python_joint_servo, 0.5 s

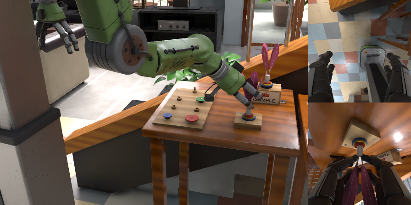R joints 15 -19 20 81 128 55 130, 462 -418 79, 44 -58 -68, 80 60 0, 4, tips 18 -9 145, 18 11 145, -18 4 145, -18 -6 145. L joints 9 -35 63 84 59 -146 139, 387 247 215, 0 0 -100, 0 -100 0, 126, tips 18 74 147, 18 -74 147, -18 -74 147, -18 74 147. Torso joints 831. Base. Camera -485 -525 498, 83 38 -42, 40 -91 -4
right.servo_j([0.269, -0.340, 0.356, 1.408, 2.240, 0.967, 2.269])
right.gripper.move(0.004)
right.move_thumb(0.018, -0.009, 0.145)
right.move_index(0.018, 0.011, 0.145)
right.move_middle(-0.018, 0.004, 0.145)
right.move_ring(-0.018, -0.006, 0.145)
left.servo_j([0.159, -0.612, 1.094, 1.469, 1.021, -2.548, 2.433])
left.gripper.move(0.126)
left.move_thumb(0.018, 0.074, 0.147)
left.move_index(0.018, -0.074, 0.147)
left.move_middle(-0.018, -0.074, 0.147)
left.move_ring(-0.018, 0.074, 0.147)
torso.move(0.831)
base.move(0.000, 0.000, 0.000)

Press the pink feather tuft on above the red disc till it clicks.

right.servo_j([0.268, -0.297, 0.302, 1.341, 2.216, 0.897, 2.354])
right.gripper.move(0.000)
right.move_thumb(0.018, 0.023, 0.123)
right.move_index(0.018, -0.033, 0.112)
right.move_middle(-0.018, -0.040, 0.108)
right.move_ring(-0.018, 0.037, 0.109)
left.servo_j([0.154, -0.606, 1.096, 1.460, 1.021, -2.550, 2.439])
